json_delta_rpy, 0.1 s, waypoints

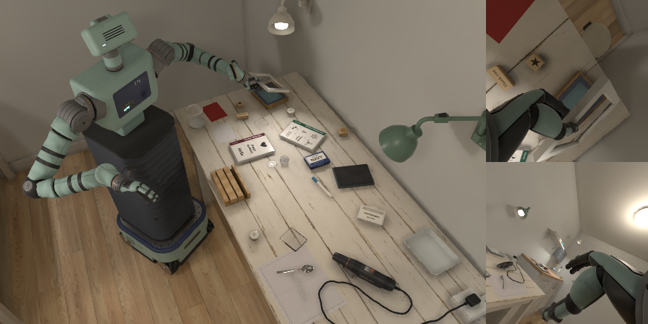R 459 -295 272, 76 13 -64, 65 -6 76, 73, tips 13 -3 104, 18 82 105, 3 82 106. L 281 620 129, 38 90 -22, 8 20 98, 1, tips 12 -32 104, 17 -46 105, 4 -46 105. Base. Camera 1324 -808 1462, -43 52 -74, 80 59 -6

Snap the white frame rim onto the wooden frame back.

{"right": {"position": {"x": 0.9, "y": -0.2, "z": -0.3}, "rotation": {"roll": 0.3, "pitch": 0.4, "yaw": 0.0}, "thumb": {"thumb_x": -1.7, "thumb_y": -0.3, "thumb_z": -0.3}, "index": {"index_x": 0.0, "index_y": 1.0, "index_z": -0.2}, "middle": {"middle_x": 0.0, "middle_y": 0.1, "middle_z": 0.0}}, "left": {"position": {"x": -0.7, "y": 7.0, "z": -19.1}, "rotation": {"roll": 0.6, "pitch": 0.2, "yaw": 0.0}, "grip": 0.00, "thumb": {"thumb_x": 1.3, "thumb_y": -17.1, "thumb_z": -7.0}, "index": {"index_x": -0.2, "index_y": 9.8, "index_z": -3.9}, "middle": {"middle_x": -0.2, "middle_y": 5.1, "middle_z": -2.3}}, "base": {"forward": 0.8, "left": 0.7, "turn_left": -0.1}}
